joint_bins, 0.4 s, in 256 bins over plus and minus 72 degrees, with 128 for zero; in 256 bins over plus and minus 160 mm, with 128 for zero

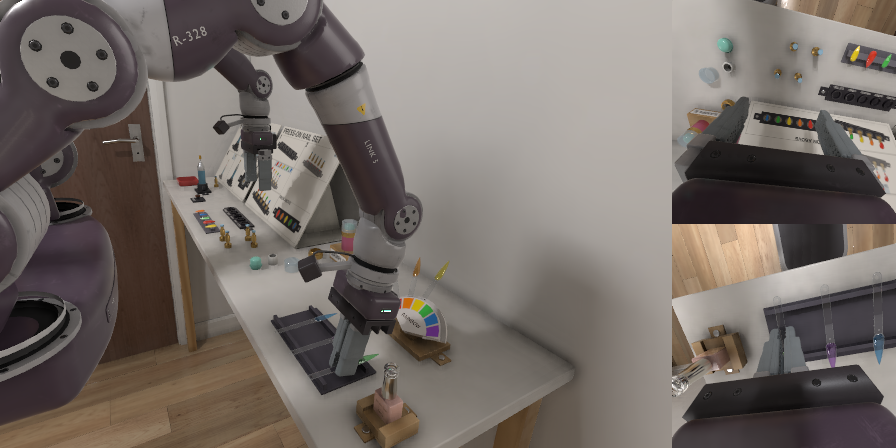R joints 4 39 16 96 0 44 -1, 415 -212 872, -26 1 -96, 3 100 0, 9. L joints 16 23 15 88 0 54 -16, 472 306 1016, 0 0 -100, 0 100 0, 94. Torso joints 700. Base. Camera 178 -574 1231, 48 81 -33, 86 -50 4

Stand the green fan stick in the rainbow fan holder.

128 124 127 129 128 131 128 21 128 128 128 128 128 128 128 255 128 128 128 128
